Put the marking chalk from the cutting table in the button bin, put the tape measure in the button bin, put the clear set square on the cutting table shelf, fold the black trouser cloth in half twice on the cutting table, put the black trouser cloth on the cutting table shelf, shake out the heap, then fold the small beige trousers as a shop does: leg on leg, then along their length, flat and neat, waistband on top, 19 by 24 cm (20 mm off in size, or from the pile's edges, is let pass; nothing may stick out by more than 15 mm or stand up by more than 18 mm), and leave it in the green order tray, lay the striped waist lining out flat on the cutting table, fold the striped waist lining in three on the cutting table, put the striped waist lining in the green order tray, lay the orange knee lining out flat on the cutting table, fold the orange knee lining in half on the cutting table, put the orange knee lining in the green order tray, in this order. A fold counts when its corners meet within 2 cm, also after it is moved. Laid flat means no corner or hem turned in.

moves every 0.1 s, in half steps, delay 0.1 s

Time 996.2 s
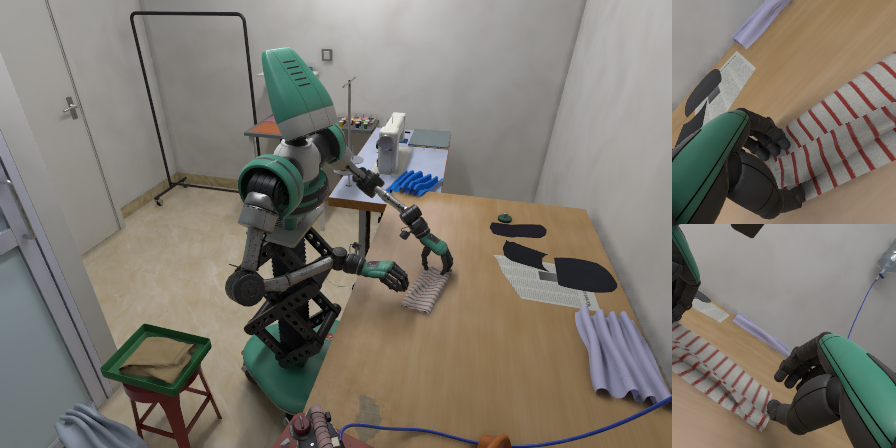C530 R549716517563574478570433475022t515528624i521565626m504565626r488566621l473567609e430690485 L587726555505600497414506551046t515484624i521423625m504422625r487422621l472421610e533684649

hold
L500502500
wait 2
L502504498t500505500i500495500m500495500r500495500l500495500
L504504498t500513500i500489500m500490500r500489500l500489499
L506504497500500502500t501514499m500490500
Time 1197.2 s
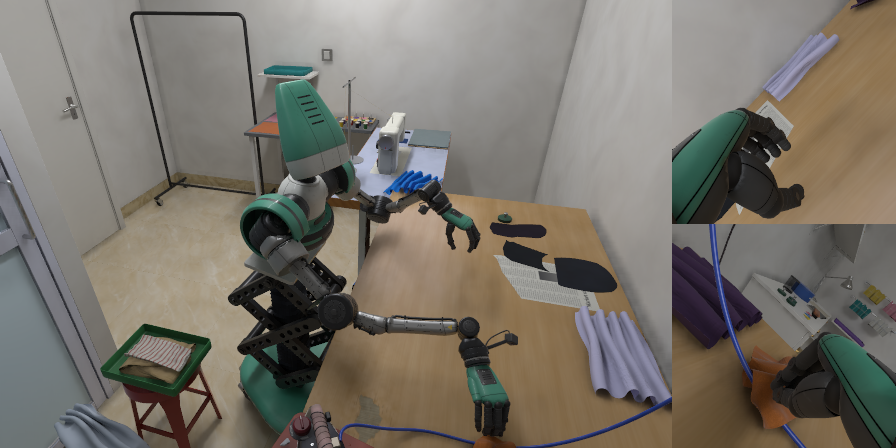C530 R586718393505591459510459409000t515544624i521553626m504550625r487551621l472553609e498687457 L604694543517598488419520555041t515481624i521425625m504425625r487424622l472422609e542701623

R500498502t500499500i500500499m500502501r500502500l500501500
R501498508t500491500i500510501m500508500r500509501l499508501
R502498516t501481500i500518501m499519500r500517501l499518501
R502500522t501479500i501522501m500522501r500521500l499520500e498502498
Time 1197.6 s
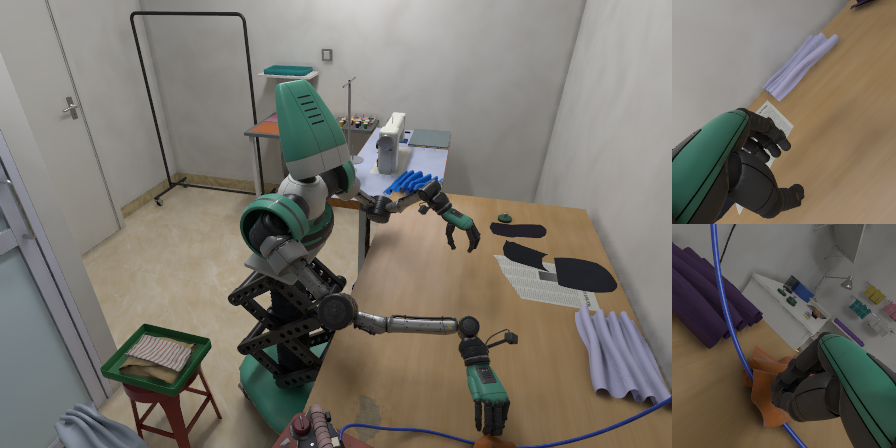C530 R586718394505591459510459409001t514538625i521553626m504555625r487556622l472557610e498687457 L604694543517598488419520555041t515481624i521425625m504425625r487424622l472422609e542701623

R503502524t501484499i500517498m501515500r500514499l501515499
R500506518498498500500t500492500m501508500r500509499l501509499
R501510512494496499500t500497500
R499512508492494499500l501502500
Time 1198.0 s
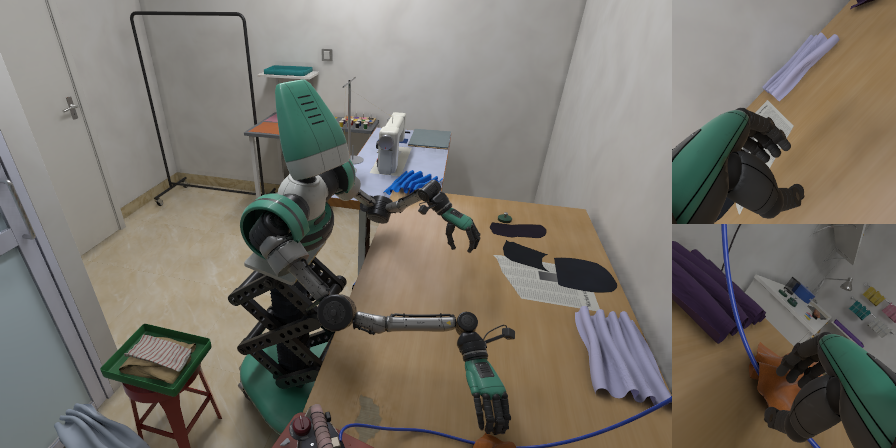C530 R587719398505591458511458410039t515519624i521574626m504574626r487574621l472576609e497688458 L604694543517598488419520555041t515481624i521425625m504425625r487424622l472422609e542701623

R499512508494494499500
R501508506494496499500
R500506502
hold
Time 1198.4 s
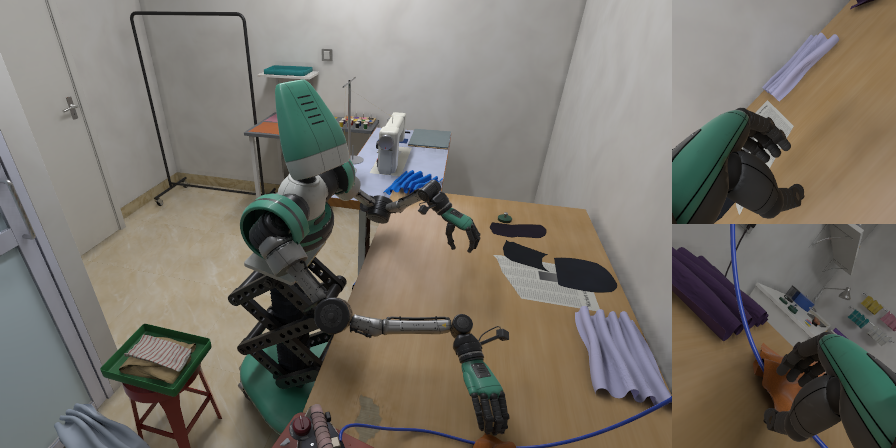C530 R587721399507588454513453413041t515519625i521574626m504575626r487575621l473577609e495691457 L604694543517598488419520555041t515481624i521425625m504425625r487424622l472422609e542701623

hold
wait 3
R500498502
hold
hold
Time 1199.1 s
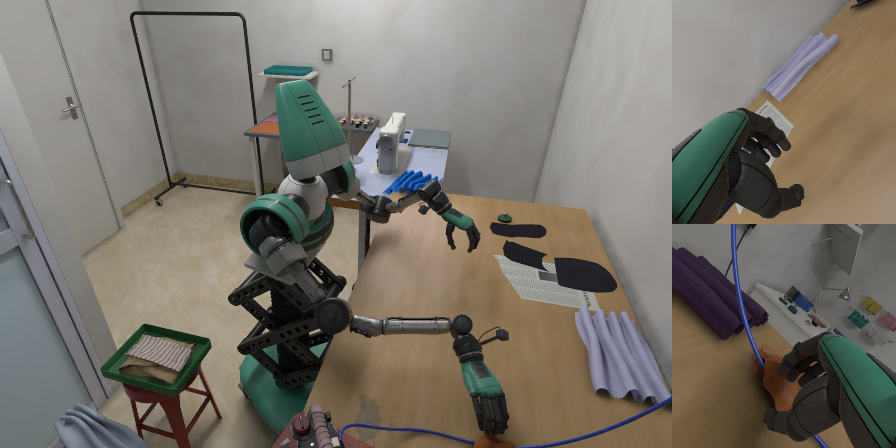C530 R587721399507588454513453413041t515519625i521574626m504575626r487575621l473577609e495691458 L604694543517598488419520555041t515481624i521425625m504425625r487424622l472422609e542701623

hold
R497492492504494502500t500502500i500499500m500499500r500499500l500498500
R496486484508488503500
R493478475515484504500
R491474469521480504500
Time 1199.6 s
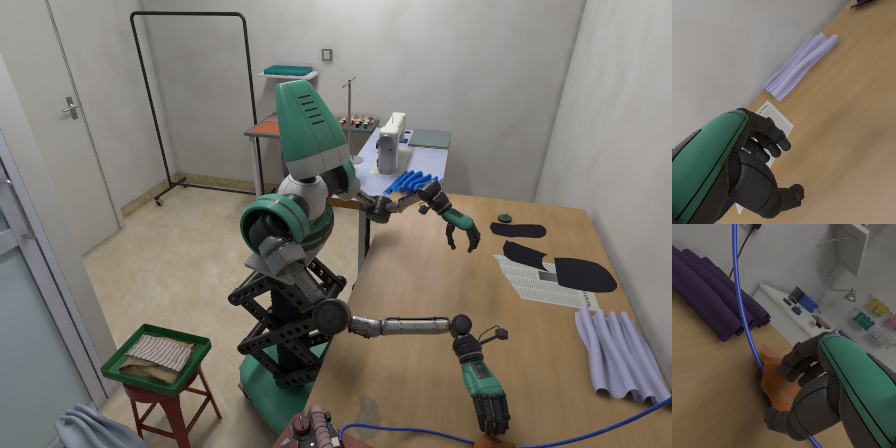C530 R587720398508590457517456412039t515520625i521574626m504574626r487574621l473576609e493691456 L604694543517598488419520555041t515481624i521425625m504425625r487424622l472422609e542701623

R492476461521478506500
R493484456519476506500
R495492450519476508500
R494498446519476508500
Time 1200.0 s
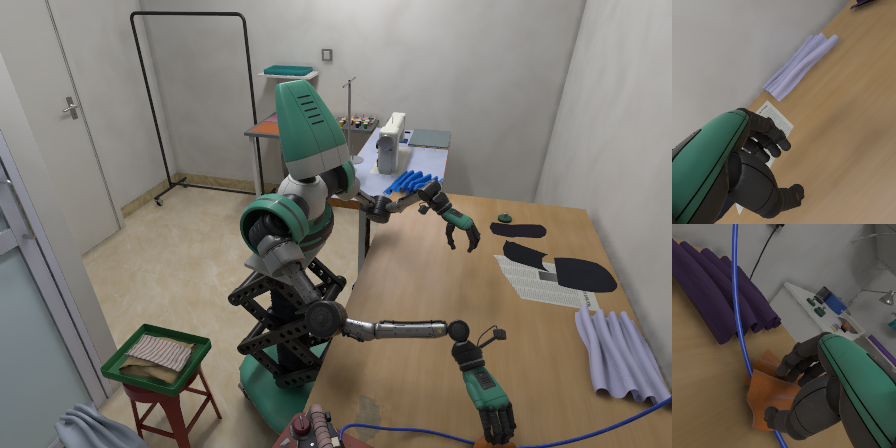C530 R585716391510595472533470410038t515521625i521573626m504574626r487574621l473575609e490687450 L604694543517598488419520555041t515481624i521425625m504425625r487424622l472422609e542701623

R495498456515480504500
R495498468508486503500
R496500482504494502500
hold
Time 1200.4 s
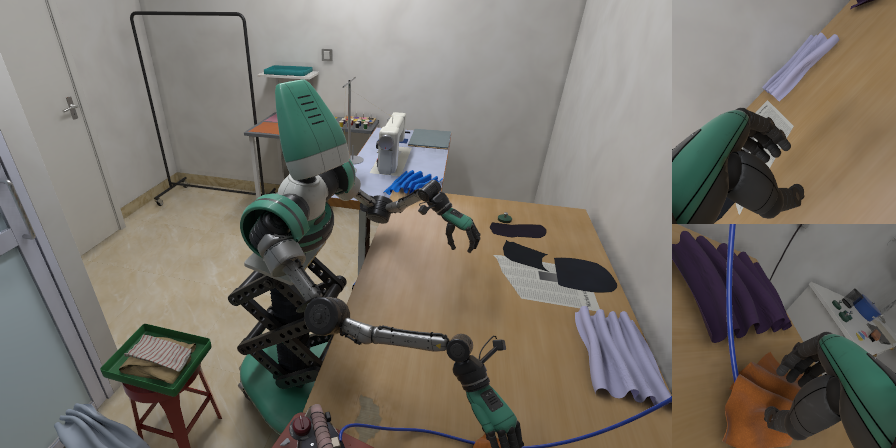C530 R584716382508598484547482414038t515521625i521573626m504574626r487574621l473575609e491682447 L604694543517598488419520555041t515481624i521425625m504425625r487424622l472422609e542701623

R500500502500500500500
hold
R500502500
R500514500
